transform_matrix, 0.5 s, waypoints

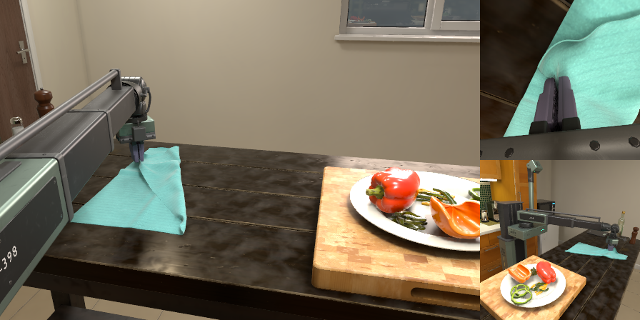R 854 213 34, -1 1 -100, 67 -74 -2, 3. Base. Camera -111 -317 453, 90 22 -38, 24 -97 -1
matrix: 0.742 0.671 -0.015 0.854 0.671 -0.741 0.013 0.213 -0.002 -0.020 -1.000 0.034; gripper: 0.003
base: 0.000 0.000 0.000

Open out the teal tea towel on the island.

matrix: 0.813 0.574 -0.093 0.866 0.531 -0.668 0.521 0.180 0.237 -0.473 -0.849 0.061
